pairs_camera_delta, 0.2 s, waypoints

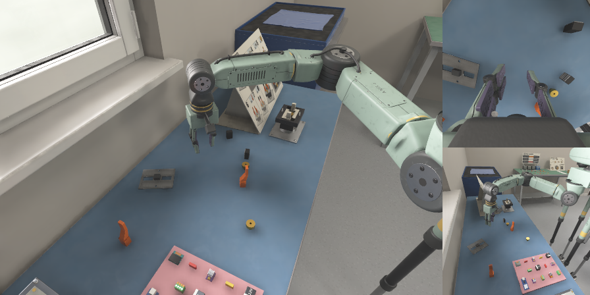R -57 -15 837, -2 68 74, 93 -25 25, 42. Base. Camera 627, -2 -75 -66

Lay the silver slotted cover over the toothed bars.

position x=-59 y=+29 z=-14 rotation rx=+1.9 ry=+5.5 rz=+6.0 | base forward=+0 left=+0 turn_left=+0.0
